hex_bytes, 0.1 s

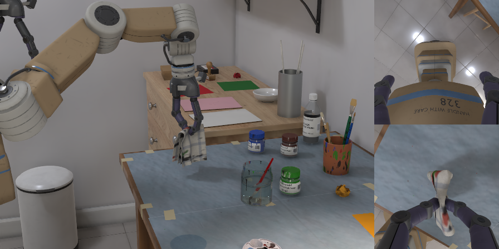R -7 478 1426, 5 100 5, 74 0 -67, 0, tips 0 -2 145, 0 15 146. L -434 270 1390, 0 100 0, 86 0 -50, 126, tips 0 75 146, 0 -74 147. Camera 1359, 0 31 95, 100 1 0

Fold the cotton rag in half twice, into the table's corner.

800800800800800800FEE800800800800800800800800800800800800000800800800800800800
